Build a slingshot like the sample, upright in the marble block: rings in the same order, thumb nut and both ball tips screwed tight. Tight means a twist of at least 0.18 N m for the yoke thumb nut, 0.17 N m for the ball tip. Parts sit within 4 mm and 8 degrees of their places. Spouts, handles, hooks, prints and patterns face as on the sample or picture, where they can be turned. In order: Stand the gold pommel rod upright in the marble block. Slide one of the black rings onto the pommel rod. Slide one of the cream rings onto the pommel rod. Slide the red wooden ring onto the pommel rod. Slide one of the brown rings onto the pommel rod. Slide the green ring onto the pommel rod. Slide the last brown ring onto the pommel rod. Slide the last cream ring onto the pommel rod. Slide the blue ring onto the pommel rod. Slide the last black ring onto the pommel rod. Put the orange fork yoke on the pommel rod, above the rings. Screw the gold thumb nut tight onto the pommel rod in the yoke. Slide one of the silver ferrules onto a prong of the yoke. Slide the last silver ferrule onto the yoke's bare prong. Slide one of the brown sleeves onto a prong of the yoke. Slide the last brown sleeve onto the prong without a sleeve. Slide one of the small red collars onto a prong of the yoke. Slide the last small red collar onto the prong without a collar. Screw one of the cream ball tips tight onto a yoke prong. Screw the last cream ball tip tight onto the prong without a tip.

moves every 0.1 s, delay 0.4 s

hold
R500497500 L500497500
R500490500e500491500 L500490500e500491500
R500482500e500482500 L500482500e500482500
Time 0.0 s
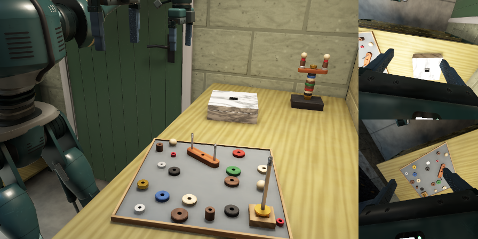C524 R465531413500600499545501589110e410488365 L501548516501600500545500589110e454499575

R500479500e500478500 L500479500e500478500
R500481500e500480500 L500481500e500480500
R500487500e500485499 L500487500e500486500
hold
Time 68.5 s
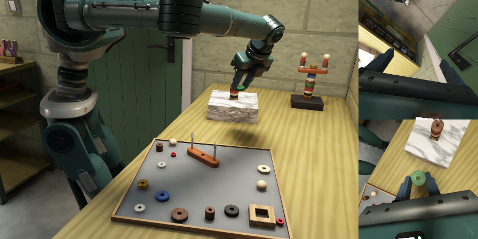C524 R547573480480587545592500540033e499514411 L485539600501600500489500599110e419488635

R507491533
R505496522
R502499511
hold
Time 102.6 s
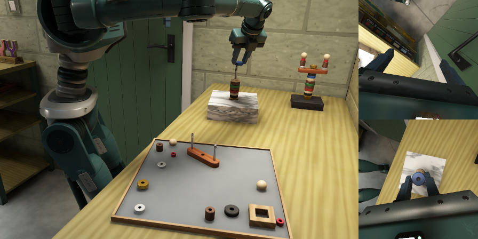C524 R552562515489587548597500523031e508508435 L485538600501600500489500599110e418488635

hold
hold
R500505499504500501500
R501510498507500502500
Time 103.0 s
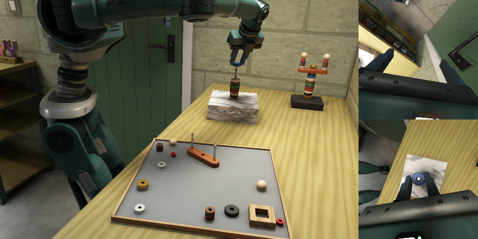C524 R552564518489587548597500523031e508509437 L485538600501600500489500599110e418488635

R501514498
R500513499
R499513501498500499500
R500512501495500498500
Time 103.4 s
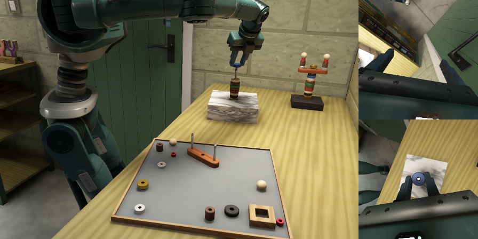C524 R552565518488586550597500523031e508510436 L485538600501600500489500599110e418488635

R500512501495500499500
R500510501497500499500
R500508500
R500506500
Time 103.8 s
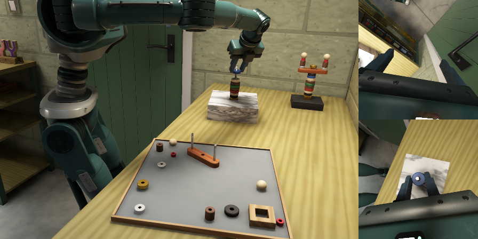C524 R552571517488584552597500523031e508514435 L485538600501600500489500599110e418488635

hold
hold
R500501500
hold
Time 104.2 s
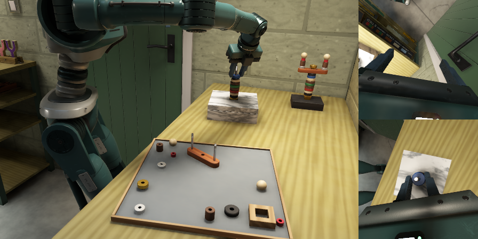C524 R552575518489587548597499523031e508515437 L485538600501600500489500599110e418488635

R500501500500500500511
hold
hold
hold
hold
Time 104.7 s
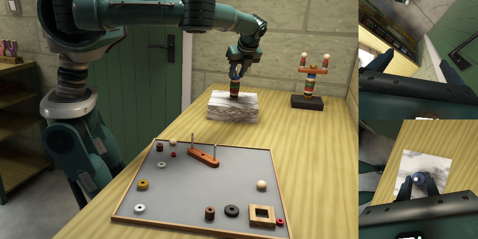C524 R552576518489587548597500523031e508515437 L485538600501600500489500599110e418488635

hold
R502495489
R503491476
R502493461500502500500
R497499452500503501500
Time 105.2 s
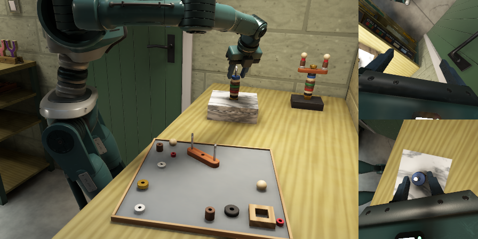C524 R552576518489587548597500523042e508515437 L485538600501600500489500599110e418488635

R494503447500503501500e486496457
R492506447500503500500
R491509447500503500500
R490511446500504500500
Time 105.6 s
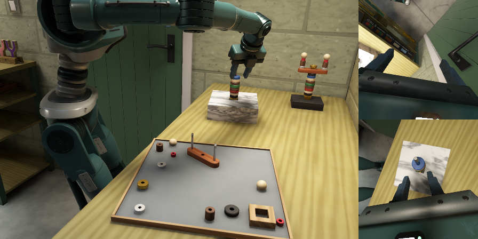C524 R552574506490587548598500521042e507514429 L485538600501600500489500599110e418488635

R490511446499504500500
R490511447499504500500
R490511447500504501500
R490511447500504501500e472503471
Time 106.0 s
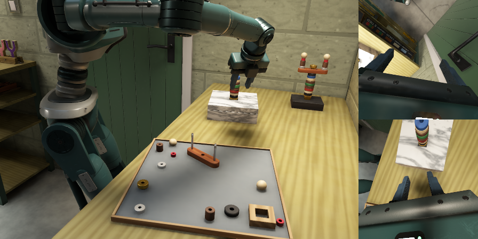C524 R548576483492587549599500517042e499513410 L485538600501600500489500599110e418488635

R489511447500503500500e472502474
R489511447500503500500e472502476
R490511447500504501500
R490511447499504500500
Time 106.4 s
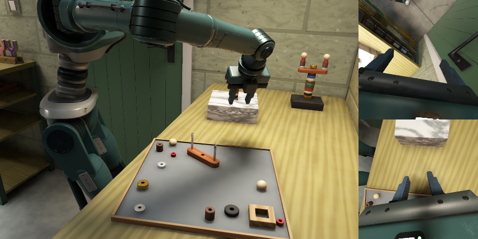C524 R543581460495587549599500510042e487516394 L485538600501600500489500599110e418488635

R490511448499504500500
R490511448500504500500
R490511447500504500500
R490511447500504500500
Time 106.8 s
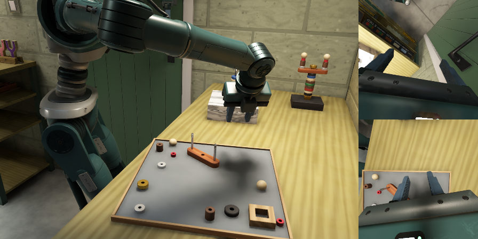C524 R538586437498587550600500505042e475517384 L485538600501600500489500599110e418488635

R490511447500504500500
R490511447500504500500
R490512448499504500500
R490514449499503501500
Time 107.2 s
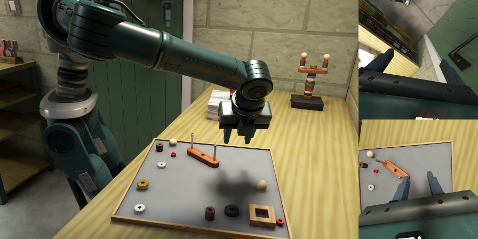C524 R533590414501587550600500499042e464519378 L485538600501600500489500599110e418488635

R490517452500503501500
R492519457500503500500e508504504
R495519470
R498515484499501500500
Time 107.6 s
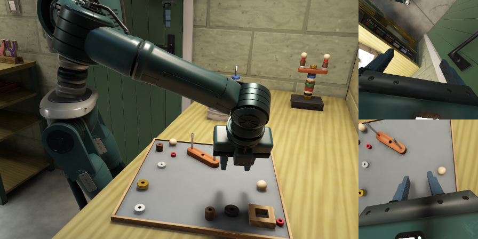C524 R529595391504587550600500493042e458520376 L485538600501600500489500599110e418488635

R498510494
hold
hold
hold
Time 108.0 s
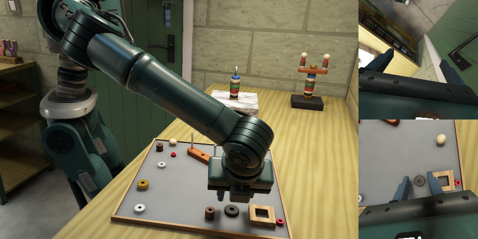C524 R525603376505586550599501490042e462523377 L485538600501600500489500599110e418488635

R500504501
R500509501
R500509500
R500506499
R501503500
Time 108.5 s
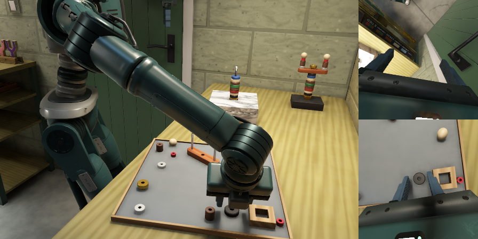C524 R525605375505587549599501489042e463524378 L485538600501600500489500599110e418488635

hold
hold
hold
R499500500500501500460
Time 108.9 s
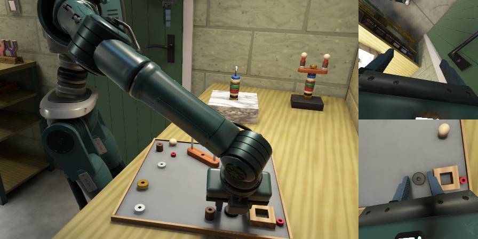C524 R525608375505587549599501489042e464525379 L486538600501600500489500599110e418488635

R499500500500501500460
R500500500500500500460
hold
hold
hold
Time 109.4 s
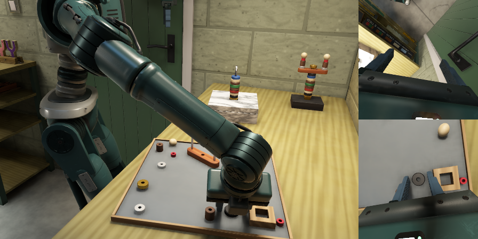C524 R525608375505587549599501489040e464525379 L485538600501600500489500599110e418488635

R500495503
R501485509
R504477519
R506475533
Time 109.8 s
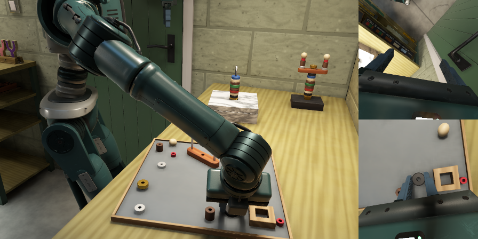C524 R525608375505587549599501488028e464525379 L485538600501600500489500599110e418488635

R507476544
R508479549
R509482551501500500500
R509483551
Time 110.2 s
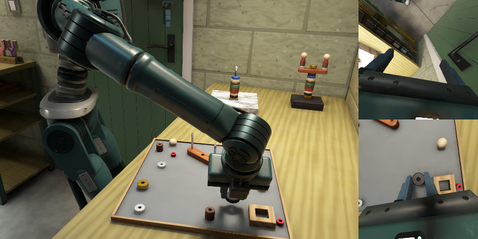C524 R526601381505587549599501488027e461522377 L485538600501600500489500599110e419488635

R509484551
R509484551
R509485551e515495505
R509485552e519493507
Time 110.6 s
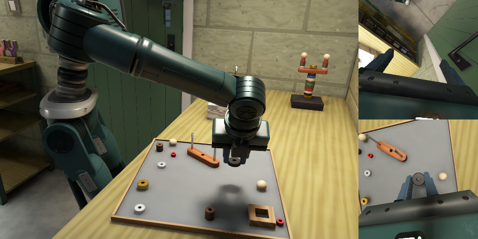C524 R530593402505587549599500489027e457519375 L485538600501600500489500599110e419488635

R509485551
R508484551
R508484551
R509484552
